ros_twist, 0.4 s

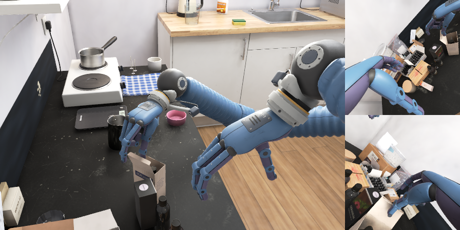R 873 -333 969, 36 34 -87, 63 60 50, 42, tips 15 1 143, 15 82 142, 6 35 80, -9 31 70. L 701 -92 1084, 0 0 -100, -100 0 0, 116, tips 15 27 139, 23 -111 142, 6 -111 142, -11 -111 137. Camera 896 262 1455, -17 -84 -52, -98 20 1

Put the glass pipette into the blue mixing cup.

right_twist: {linear: {x: 0.004, y: 0.005, z: -0.007}, angular: {x: -0.05, y: 0.01, z: -0.02}}
right_gripper: {position: 0.031}
right_thumb: {thumb_x: 0.000, thumb_y: 0.018, thumb_z: 0.002}
right_index: {index_x: 0.000, index_y: -0.021, index_z: 0.000}
right_middle: {middle_x: 0.000, middle_y: 0.000, middle_z: 0.000}
right_ring: {ring_x: 0.000, ring_y: 0.000, ring_z: 0.000}
left_twist: {linear: {x: 0.000, y: 0.000, z: 0.000}, angular: {x: 0.00, y: 0.00, z: 0.00}}
left_gripper: {position: 0.116}
left_thumb: {thumb_x: 0.000, thumb_y: 0.000, thumb_z: 0.000}
left_index: {index_x: 0.000, index_y: 0.000, index_z: 0.000}
left_middle: {middle_x: 0.000, middle_y: 0.000, middle_z: 0.000}
left_ring: {ring_x: 0.000, ring_y: 0.000, ring_z: 0.000}
